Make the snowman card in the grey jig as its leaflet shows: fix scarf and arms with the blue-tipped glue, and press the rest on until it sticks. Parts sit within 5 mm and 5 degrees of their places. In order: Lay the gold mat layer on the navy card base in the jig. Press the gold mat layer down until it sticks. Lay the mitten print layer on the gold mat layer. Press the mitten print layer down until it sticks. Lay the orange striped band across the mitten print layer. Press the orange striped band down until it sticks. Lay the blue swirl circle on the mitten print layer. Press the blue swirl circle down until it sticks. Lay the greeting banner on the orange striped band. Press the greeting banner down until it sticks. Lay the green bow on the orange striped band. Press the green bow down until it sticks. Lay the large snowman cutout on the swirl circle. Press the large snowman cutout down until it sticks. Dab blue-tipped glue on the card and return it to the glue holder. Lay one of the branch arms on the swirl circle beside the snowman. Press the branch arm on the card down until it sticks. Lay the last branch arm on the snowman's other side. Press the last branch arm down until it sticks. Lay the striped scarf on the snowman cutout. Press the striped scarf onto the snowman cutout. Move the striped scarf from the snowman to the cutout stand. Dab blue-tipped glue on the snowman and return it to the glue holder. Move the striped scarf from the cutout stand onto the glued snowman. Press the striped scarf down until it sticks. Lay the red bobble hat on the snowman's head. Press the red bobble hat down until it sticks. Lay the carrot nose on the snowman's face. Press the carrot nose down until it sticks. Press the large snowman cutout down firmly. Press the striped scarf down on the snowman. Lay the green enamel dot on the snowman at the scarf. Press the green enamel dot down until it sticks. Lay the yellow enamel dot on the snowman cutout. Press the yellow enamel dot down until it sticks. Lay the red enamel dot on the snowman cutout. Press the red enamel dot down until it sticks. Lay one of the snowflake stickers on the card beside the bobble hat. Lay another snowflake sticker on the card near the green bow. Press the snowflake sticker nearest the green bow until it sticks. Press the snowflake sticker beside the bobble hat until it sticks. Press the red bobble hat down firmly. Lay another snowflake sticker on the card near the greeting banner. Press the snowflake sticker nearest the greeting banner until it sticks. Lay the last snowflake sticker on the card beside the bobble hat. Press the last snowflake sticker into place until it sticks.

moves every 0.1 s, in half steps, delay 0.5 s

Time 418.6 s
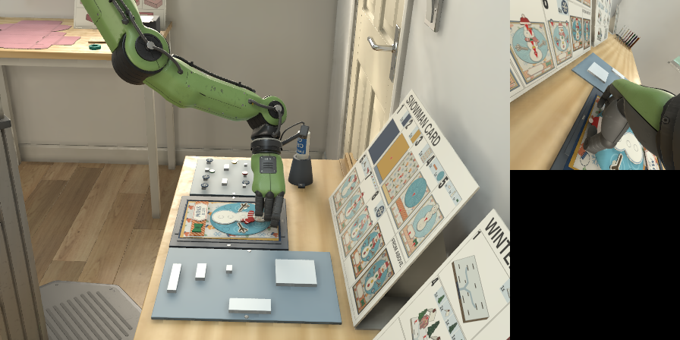C527 R514655507500600496502496400026t517518607i516575608m506544574r490540566e449573520

hold
R498500498500500498500t500501499
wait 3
Rt500500501
hold
hold
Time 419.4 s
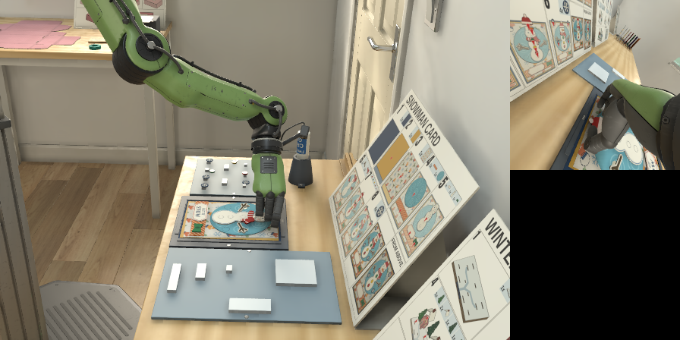C527 R514655507500600496502496400026t516518606i516575608m506544574r490540566e449573520

hold
hold
hold
hold
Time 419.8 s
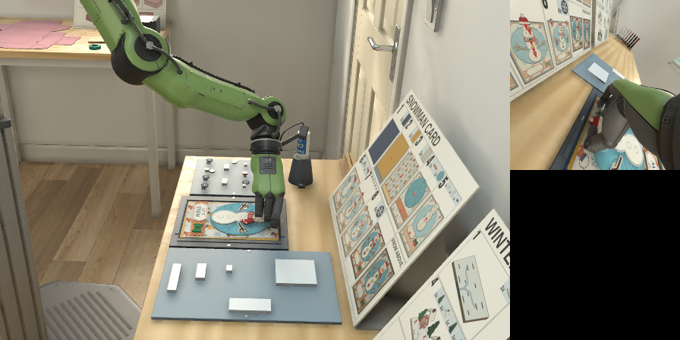C527 R514655507500600496502496400025t516519606i516575608m506544574r490540566e449573519

hold
R500498502
R497492504500500498500
R495486509499498496500
R489482523501494496500
R483484536503492494500
R478488544505492495500
R480490542507492495500
R488494527
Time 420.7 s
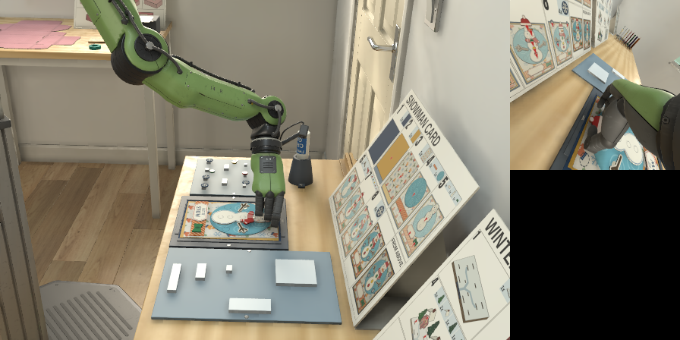C527 R514654507501600496502496400025t516519607i516575608m506544574r490540566e449573519

hold
hold
hold
hold
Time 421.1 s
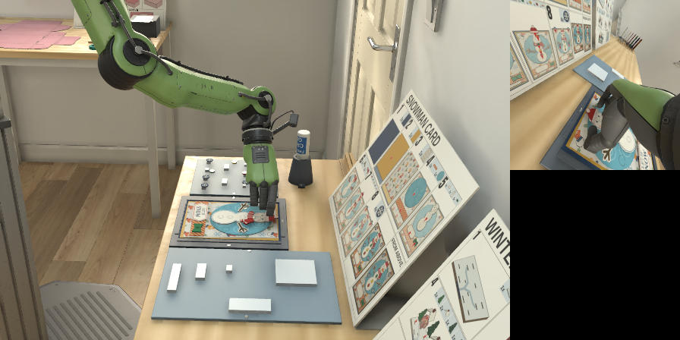C527 R511651513505600498506498400025t516519607i516575608m506544574r490540566e443575515

hold
R504512499502502500500
R511522495502502502500
R511524495502502502500
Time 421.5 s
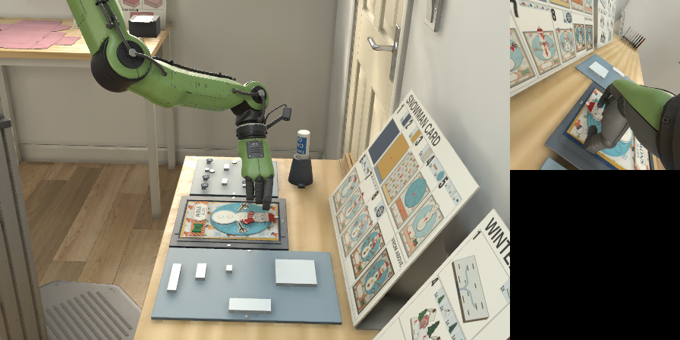C527 R510650517506600500509499400025t516519607i516575608m506544574r490540566e441575514

R506518499502502502500
R500514500
R500512500502502500500
Ri500500501
